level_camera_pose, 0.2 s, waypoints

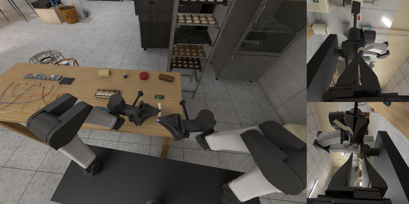R 32 488 264, -100 -1 -8, 0 100 -6, 21. L 25 477 306, 96 -3 -29, 2 -99 17, 1. Camera 648, 0 80 60, 100 0 0
R508622316400499492500600494021 L506619327596497471502401517001

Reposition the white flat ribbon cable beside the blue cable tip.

R508623316400499494499600493022 L507619326595498469499400505000
